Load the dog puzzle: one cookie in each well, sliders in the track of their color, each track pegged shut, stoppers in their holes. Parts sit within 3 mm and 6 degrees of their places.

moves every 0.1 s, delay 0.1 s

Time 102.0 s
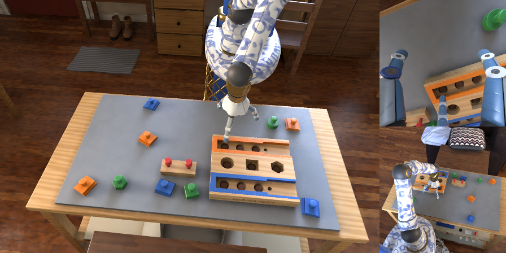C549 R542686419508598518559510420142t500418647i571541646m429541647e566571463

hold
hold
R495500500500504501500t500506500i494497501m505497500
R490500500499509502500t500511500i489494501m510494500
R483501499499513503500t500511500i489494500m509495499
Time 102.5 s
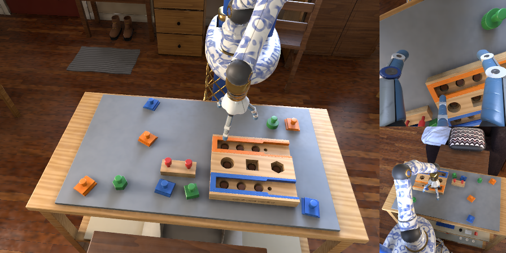C549 R541685419508598518556511418140t500422647i568539647m432539648e566571463

R477501499499515503500t500509499i491495499m508495499
R471502498499516503500t500506499i491495499m509495499e495506493
R465502498499517504500t500505500i490494500m510494500
R464502498499516504500t500506500i490494500m510494500
R463502499499516503500t500507500i489494500m511494500
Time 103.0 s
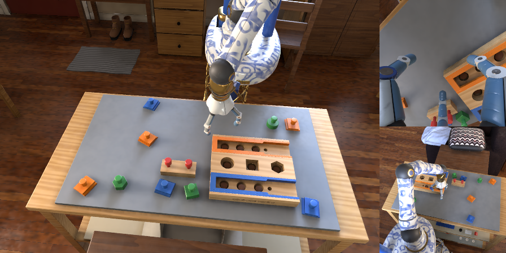C549 R526686418506599514530512405107t500435647i551530647m448530647e563573460

R463502499499516503500t500508500i490494500m510494500
R463502498499517503500t500508500i490494500m510494500
R464502498498516503500t500509500i490494500m510494500
R464501499498516503500t500509500i490494500m510494500
R463501499498516503500t500509500i490494500m510494500e487511491
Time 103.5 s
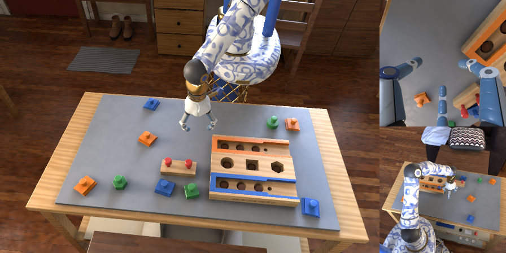C549 R507687417505599510500510401075t500448647i536521647m463521647e554578455

R464502499499516503500t500511500i489494500m511494500e487513491
R464502498499516503500t500512500i495498500m509495500
R463502498498517503500t500512500i495497500m505497500
R463502499498517503500t500512500m503498500
R463502499498517502500t500501500i496498499m504498499
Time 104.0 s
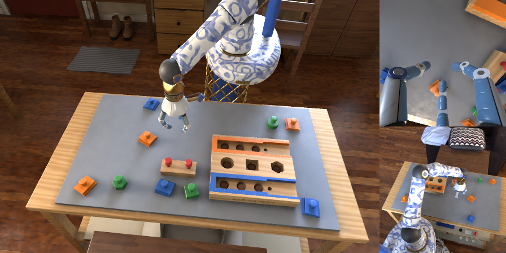C549 R488688416503600507470508405045t500466647i525515647m475514647e546584451

R464502498498516502500t500504498i492495497m508496497
R464502498498516502500t500504500i499500500m500501500
R465503499497516502500t500504500i498499500m502499500e480516495
R466505499497516502500t500506499i495497498m505497498
R471507499498516502500t500499501i502501501m498501501
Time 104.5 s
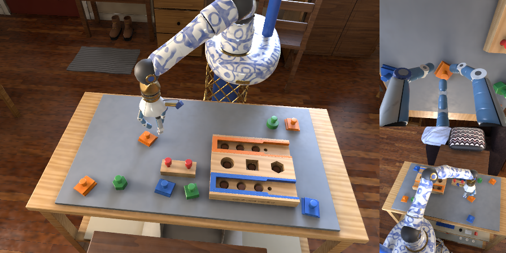C549 R469690415502600503443504418034t500472646i520512646m480512646e534592448

R478508499498516502500t500500501i504502501m496502501
R487507500498513502500
R494506500498509501500
R498504500499505501500
hold
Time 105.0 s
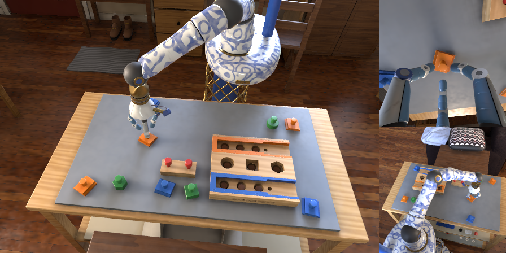C549 R461694414500600500426501433037t500473647i523513646m477513646e528598447

hold
hold
hold
R501505500
R502510500t500502499i499499500m501499500
R501515500t500504499i496498499m504498499
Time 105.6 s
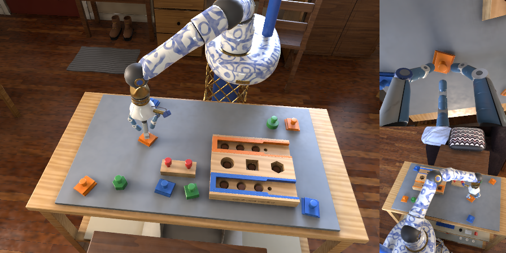C549 R461695414500600500426500433038t500473647i523513646m477513646e528598447

R501516500t500502500i499499500m501499500
R500513500t500507500i495497500m505497500
R500509500t500511501i491495501m509495501
R500504500t500511500i491495500m509494500
Rt500504498i494497497m506496497
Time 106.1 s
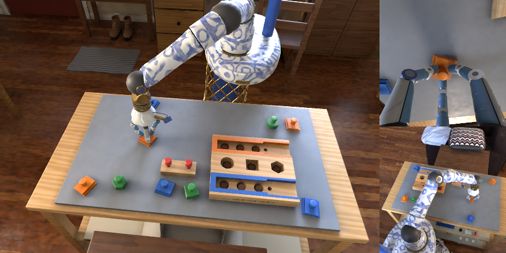C549 R461702414500600500426500433017t500485647i515509647m485508647e527602445

Rt500512494i485491491m515491491
Rt500516491i480488487m520489487
Rt500519490i477487485m523488485
Rt500519489i476486484m524487484
R500499500
R500494500
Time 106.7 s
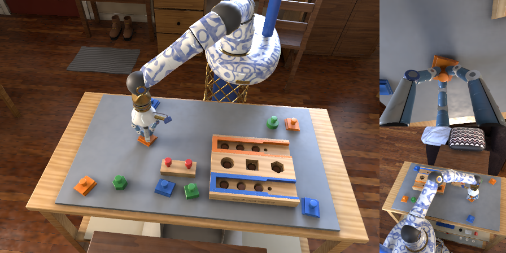C549 R461702414500600500426500433012t500487645i513507645m488507645e527602445

R501487500
R504481500500498500500
R510477499500496500500
R524476496500495500500e523480503
R539478494500495499500e533478503
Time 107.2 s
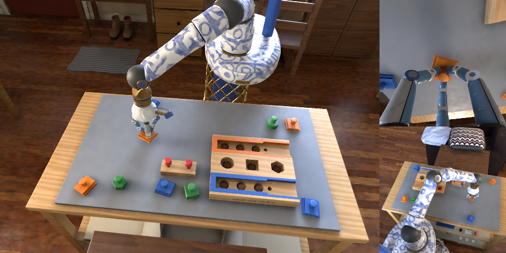C549 R463695414500600500427500431012t500487645i513507645m488507645e529597447

R550484492501494499500e539478504
R555490492501494500500e540480505
R558495491501494500500e541483506
R559497491500494499500e539486507
R558499491500493499500
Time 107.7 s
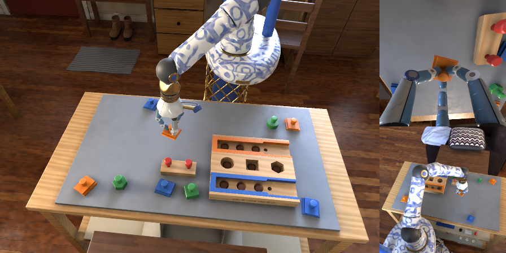C549 R489687410499600500435499424012t500487645i513507645m488507645e549586449

R558499491501493499500
R559499491501494500500
R558499491501494500500
R558499491500494499500e533496511
R558499491500494499500
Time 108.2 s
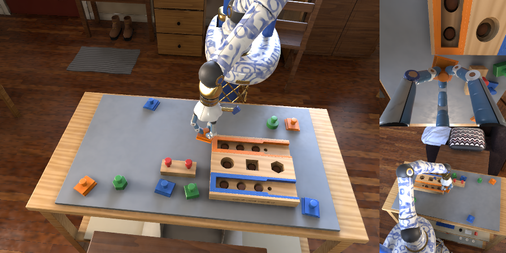C549 R519687406499600500444500417012t500487645i513507645m488507645e567580455

R559499491500494499500
R558499491500494500500
R557499491500494500500
R557499491501494499500e527505510
R558500491501494499500
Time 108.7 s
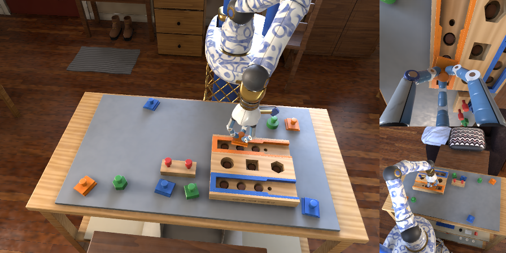C549 R549686401499600500454500411012t500487645i513507645m488507645e583579462

R555501491500493500500
R546503493500493500500
R537506495500494499500
R523507497500496499500
R511507498499497499500
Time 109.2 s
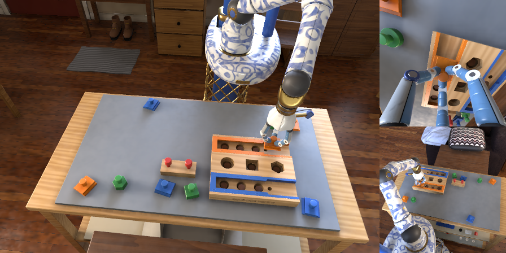C549 R576688398499600501464501407012t500487645i513507645m488507645e594583465

R504505499
hold
hold
hold
hold
R499503500500500499500
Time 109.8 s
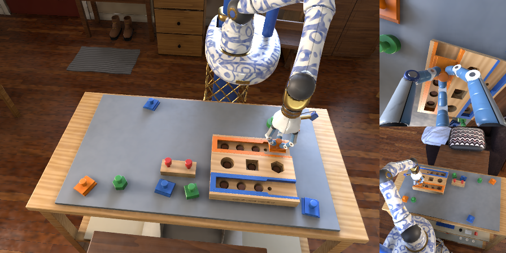C549 R579690397500600500467500406012t500487645i513507645m488507645e594584465

R498505499501500497500
R499507499
R500507500500500499500
R500509500
R499510500
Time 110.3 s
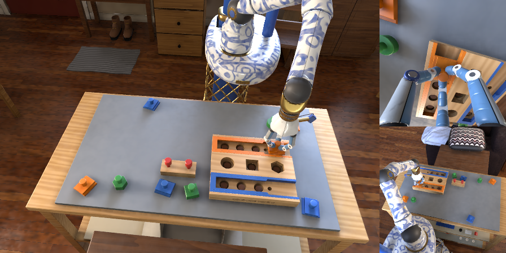C549 R579693397503600501467502406012t500487645i513507645m488507645e593585463

R499507500
Ri476485483m524488484
hold
hold
R493500501e500501499
R484500502
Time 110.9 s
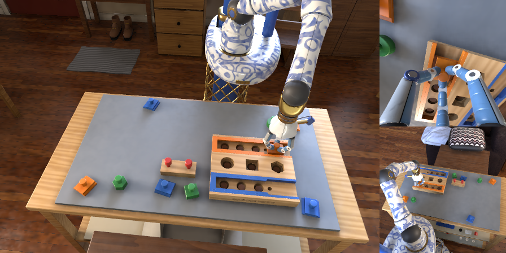C549 R578695397503600501467502406012t500487645i513507645m488507645e593586462

R475500503
R467500504
R460500504
R455499505
R453499505e480498491
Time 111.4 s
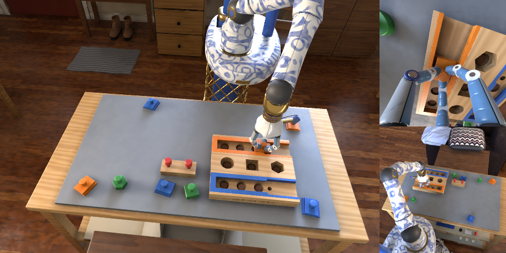C549 R565695398503600501466502406012t500487645i513507645m488507645e587585459

R453500506
R457500505
R460500505
R467500504
R475500503
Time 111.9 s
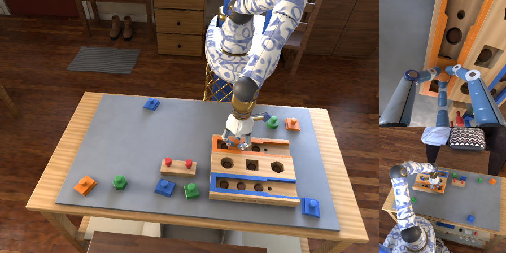C549 R541695401503600501467502406012t500487645i513507645m488507645e575584455

R483500502
R489500502
hold
hold
R499499500t500514492i481488488m518491489
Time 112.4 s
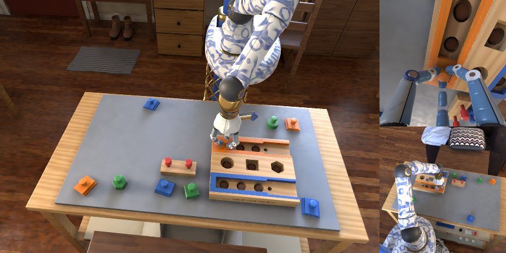C549 R533695401503600501467502406012t500487645i513507645m488507645e571584453

Rt500505498i493496497m506497497
R499498501t500499500i501500500m499500500
Rt500499500i501501500m499501500
R499498500t500498500i501501500m499501500
Rt500498499i500500499m498501499
Rt500494500i503502499m495503500
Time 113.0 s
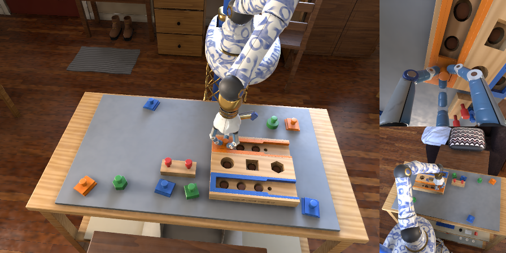C549 R533695401503600501467502406018t500484646i516509647m486508645e571584453

Rt500491501i506504500m493504501
Rt500493501i507504500
Ri503502501m496502501
R500499500t500497500i502501500m496502500
R500496500t500497500m497502500
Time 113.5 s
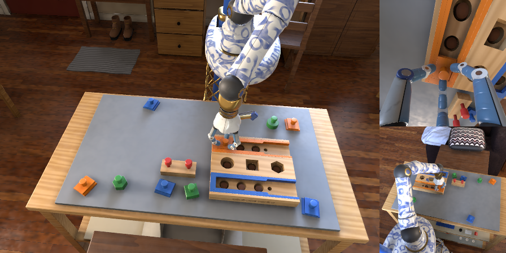C549 R533695401503600501467502406034t500476646i523513646m479512646e571583453

R500491500
R500486500
R497483498500501500500
R489484492499504501500e499500500
R478488484498507501500e494507493
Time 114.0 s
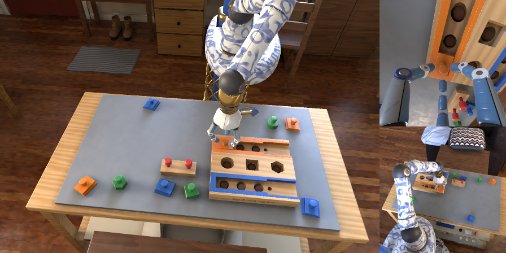C549 R532689401503600500466501406038t500473646i523513646m477514646e571581455

R468493477498509502500
R461496472497511502500
R458498470496512502500
R458499470496512501500
R457499470496511501500
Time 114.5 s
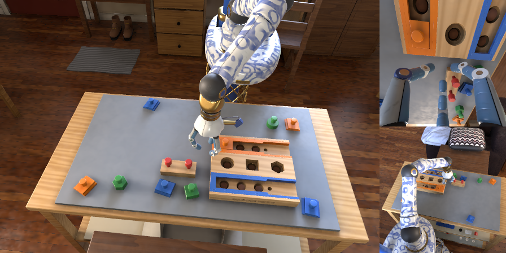C549 R514686387499600496449496414038t500473646i523513646m477514646e563588448

R458499469496511502500
R458499469495512502500
R458501469495512501500
R459504470495512501500
R462509473495511501500
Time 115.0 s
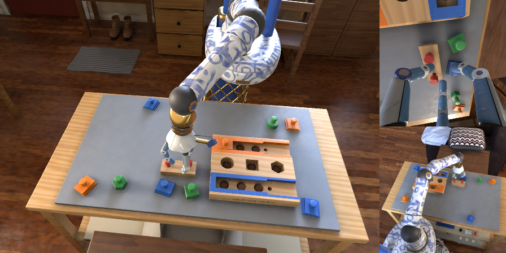C549 R492686371496600491432491427038t500473646i523513646m477514646e544603441

R470514479495511501500
R479517485495511500500
R489515491495509500500
R496511496496506500500
hold
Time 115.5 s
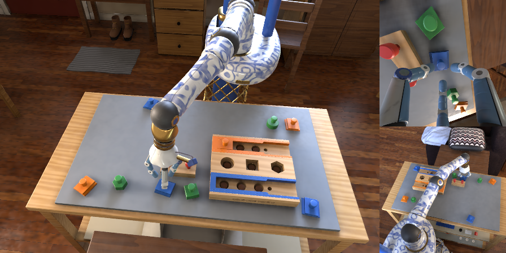C549 R481693362493599485420486441038t500473646i523513646m477514646e528620440

hold
hold
R500500500
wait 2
R501506500
R502512500t500502500i499499500m501499500
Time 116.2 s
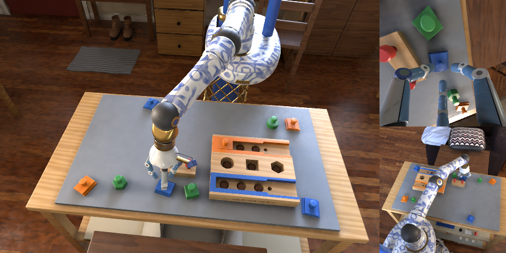C549 R481693362493599484420485442038t500473646i523513646m477514646e529620440

R502516499t500504499i496498499m504497499
R501516500t500502500i499500500m501499500
R500513500t500506501i495497501m505497501
R500508500t500510501i491495501m508495501
R500504500t500511500i490494500m510494500
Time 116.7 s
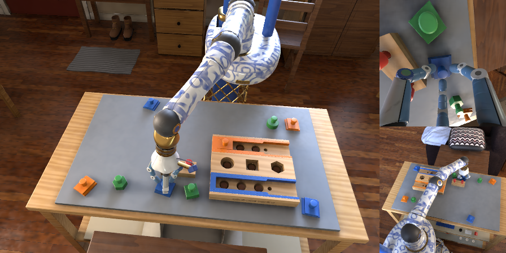C549 R482701362493599484420485442032t500477647i521512646m479512646e529623440

Rt500506498i493496497m507496497
Rt500511494i485491491m515492491
Rt500518490i477486484m523487484
Rt500519489i476486483m524486483
R500500500t500512494i483491490m517490490
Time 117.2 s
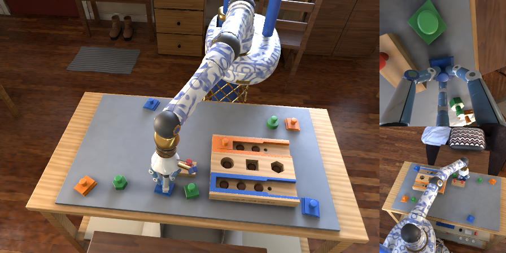C549 R482702362493599484420485442012t500487645i513507645m487508645e529624439

Ri484491490m516490490
hold
R500499500
R500494500
R500488500
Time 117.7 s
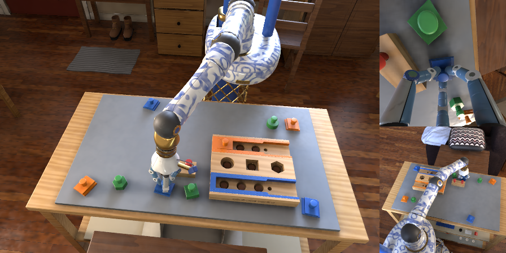C549 R482701362493599484420485442012t500487645i513507645m487508645e529624439

R503481500
R507477500501499500500e508489499
R518474499502498500500
R530473498502497500500
R542478498502497500500t500514492i482490488m519488488
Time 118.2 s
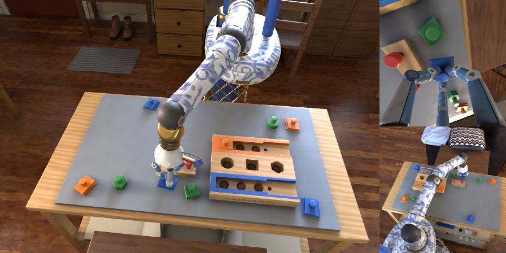C549 R487691362493599485421486441012t500487645i513507645m487508645e533618439

R549485498503497499500t500513493i483491489m517489489
R553491497503497499500t500515492i480490488m520488487
R552495497503497499500t500517491i478489486m522486485
R553499497t500515491i480489487m520487486
R553501497502498500500t500512494i484492491m516490490e534498501
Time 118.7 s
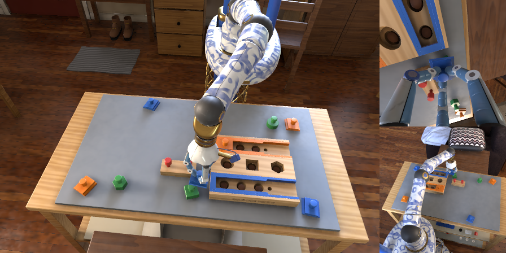C549 R513685361495599489424489436012t500487645i512507645m487507645e550608439

R554501497503497500500e531502501
R553501497503497499500e526503502
R552501497502497499500e524503501
R553502497502497499500
R554501497502497499500
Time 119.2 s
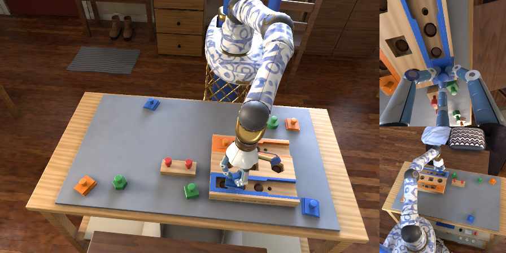C549 R540685360496600492427492432012t500487645i512507645m487507645e566608440

R553501497502497499500
R552502497502497499500
R551504497502497498500
R542506497502497498500
R532507497502497499500t500513493i483491489m517489489
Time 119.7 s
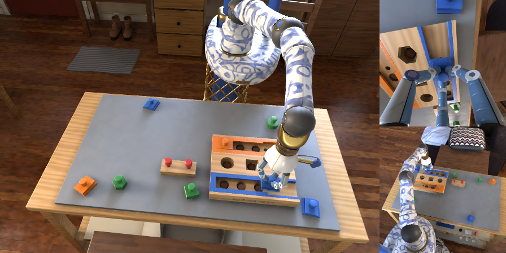C549 R568687358498600496431496428012t500487645i512507645m487507645e575612441

R520508499
R511508500501499499500t500512494i484492491m516489490
R504504500
hold
hold
